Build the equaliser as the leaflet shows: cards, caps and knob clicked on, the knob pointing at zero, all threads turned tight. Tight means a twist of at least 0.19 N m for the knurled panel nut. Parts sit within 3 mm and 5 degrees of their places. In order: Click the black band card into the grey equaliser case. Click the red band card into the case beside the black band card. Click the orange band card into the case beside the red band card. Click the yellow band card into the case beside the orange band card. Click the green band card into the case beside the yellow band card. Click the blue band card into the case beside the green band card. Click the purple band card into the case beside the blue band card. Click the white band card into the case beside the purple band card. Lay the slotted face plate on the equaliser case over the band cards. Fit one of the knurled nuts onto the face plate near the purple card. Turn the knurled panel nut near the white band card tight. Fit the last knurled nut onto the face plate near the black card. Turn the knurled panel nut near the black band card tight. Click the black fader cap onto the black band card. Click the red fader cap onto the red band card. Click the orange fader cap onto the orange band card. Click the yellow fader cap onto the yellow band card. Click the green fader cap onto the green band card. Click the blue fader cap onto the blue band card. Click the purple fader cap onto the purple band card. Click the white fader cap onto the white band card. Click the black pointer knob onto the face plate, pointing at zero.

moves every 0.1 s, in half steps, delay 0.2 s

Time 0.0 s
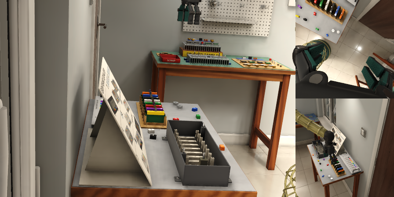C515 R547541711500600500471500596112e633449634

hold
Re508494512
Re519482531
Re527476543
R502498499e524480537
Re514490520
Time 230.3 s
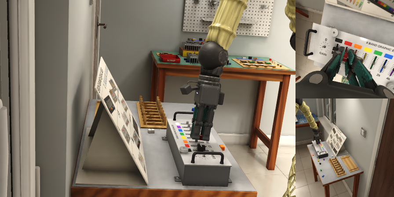C515 R545606534492598484492516598013e592445587

R501508497
R500504496
R501504493
R500504491
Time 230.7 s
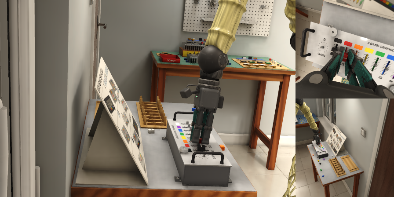C515 R545608534492598484492516598013e590447586

R499504489
R495504494504500498500
R490506498509500496500
R494510496519500493500
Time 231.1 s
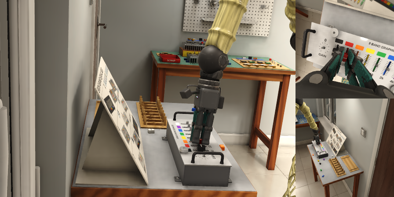C515 R545608533493599485492515599013e591447585

R501512497526500490500
R502506499519500493500
hold
hold
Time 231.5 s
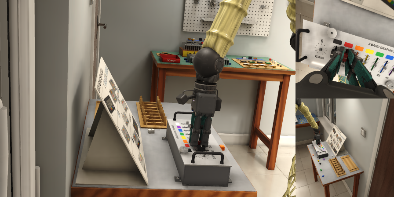C515 R545610532499600499493501600013e595451575

R501502502
hold
R502504499
R502510499
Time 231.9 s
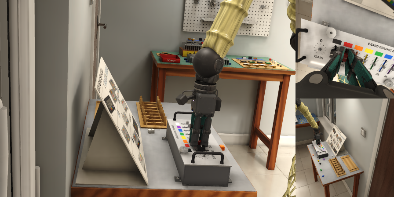C515 R545610533499600500492500600013e596451574

R502518499
R502526499
R502530499
R502532499
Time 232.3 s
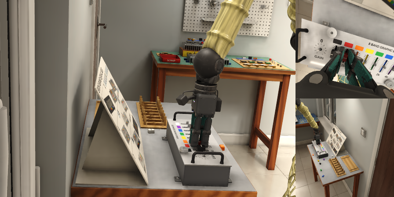C515 R545610533499600500492500600013e596452573

R502532499501500497500
hold
hold
R502520499
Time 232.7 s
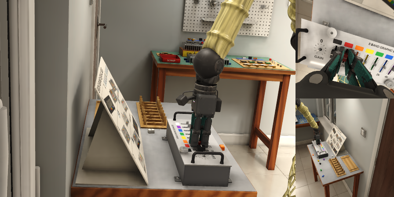C515 R545610532499600500492500600013e596452573

R502510499
R502502499
R502494499
hold
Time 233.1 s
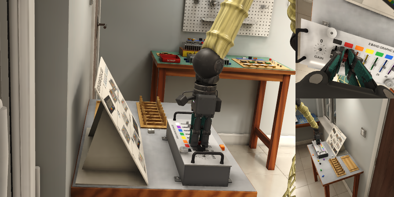C515 R545610532500600500492499600013e596452573

hold
R502494499500500500510
R502494499500500500507
hold
hold
